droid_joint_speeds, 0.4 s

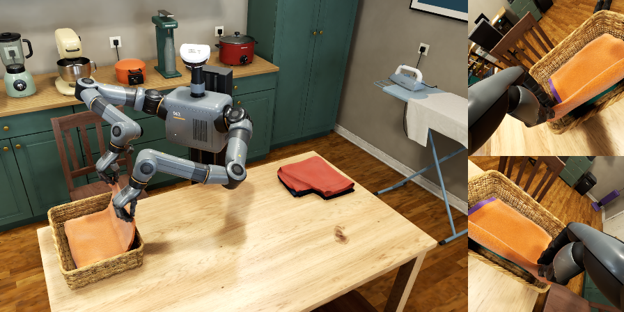R joints 92 79 -87 137 73 -89 119, 493 -178 976, -11 11 -99, 74 -65 -15, 0, tips 13 32 124, 23 46 123, 6 50 126, -13 48 121. L joints 62 29 -42 91 55 -83 18, 637 -4 972, -8 8 -99, -76 64 11, 0, tips 16 -34 124, 24 -50 125, 6 -51 125, -13 -48 121. Torso joints 596. Base. Camera 1533 721 1915, -80 -29 -53, -36 93 3

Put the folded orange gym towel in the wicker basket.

[-0.04, -0.01, -0.01, 0.03, 0.03, 0.04, 0.04, 1.00, 0.000, 0.000, 0.000, 0.000, 0.000, 0.000, 0.000, 0.000, 0.000, 0.000, 0.000, 0.000, -0.03, 0.05, -0.05, 0.05, 0.05, -0.03, 0.02, 1.00, 0.000, 0.000, 0.000, 0.000, 0.000, 0.000, 0.000, 0.000, 0.000, 0.000, 0.000, 0.000, 0.001, 0.000, 0.000, 0.000]
